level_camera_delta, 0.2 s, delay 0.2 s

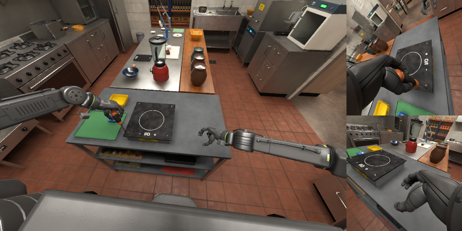R 152 547 276, -52 85 -8, -15 -1 99, 44, tips 12 11 104, 20 67 105, 5 68 105, -8 34 55, -18 33 50. L -288 466 360, -3 100 -3, -83 -4 -55, 24, tips 13 -19 104, 20 -55 105, 5 -58 105, -9 -36 47, -18 -35 43. Base. Head 6 52. Camera 720, 0 78 62, 100 0 0

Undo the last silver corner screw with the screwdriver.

R500500500500500500501t500500500i500500500m500500500r500500500l500500500 L502497501500618496485t501481494i499507498m500511496r500501500l500500500 B500500500
